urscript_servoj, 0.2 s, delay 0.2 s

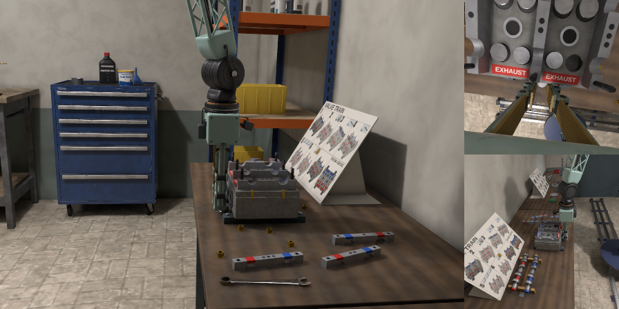R joints 63 54 109 1 17 26, 368 -655 42, 1 0 -100, -100 -1 -1, 26. Torso joints 224. Base. Camera -716 -543 427, 96 -13 -23, -12 -99 3
servoj([1.0955, 0.9452, 1.8965, 0.0132, 0.2942, 0.4548])
rq_move(217)
set_torso([0.224])
set_base([0.000, 0.000, 0.0000])

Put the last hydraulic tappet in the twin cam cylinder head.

servoj([1.0919, 0.9175, 1.9047, 0.0133, 0.3141, 0.4585])
rq_move(229)
